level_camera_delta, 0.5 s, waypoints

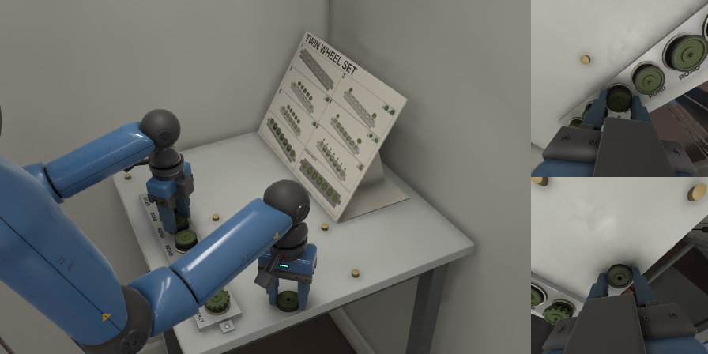R 11 781 692, 0 100 -1, 96 0 -26, 45. L -218 758 899, 0 100 1, -42 1 -91, 44. Base. Camera 1596, -2 59 81, 100 4 0

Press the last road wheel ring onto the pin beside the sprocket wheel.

R501501501500500500490 L500502500500500500511 B500500500
